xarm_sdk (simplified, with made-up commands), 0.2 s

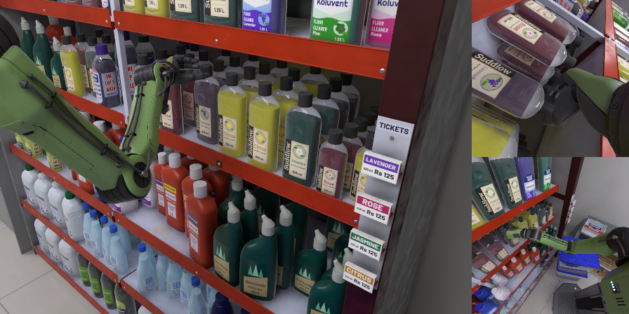R 667 -358 224, 67 -73 -12, 74 67 0, 46, tips 15 16 124, 21 77 126, 4 78 125, -13 78 122. Base. Camera -434 -622 534, 88 13 -46, 14 -99 0
arm.set_servo_cartesian([666.6, -358.1, 224.3, 179.4, 83.1, 131.6])
arm.set_gripper_position(410)
arm.move_thumb(15.3, 16.2, 124.1)
arm.move_index(21.3, 77.2, 125.5)
arm.move_middle(4.0, 77.9, 125.3)
arm.move_ring(-12.5, 78.1, 122.0)
base.move(0.0, 0.0, 0.0)

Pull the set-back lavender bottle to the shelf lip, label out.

arm.set_servo_cartesian([679.2, -369.8, 225.2, 179.3, 83.1, 130.6])
arm.move_thumb(15.4, 16.0, 124.1)
arm.move_index(21.2, 76.6, 125.5)
arm.move_middle(4.1, 78.0, 125.3)
arm.move_ring(-12.5, 78.3, 122.0)
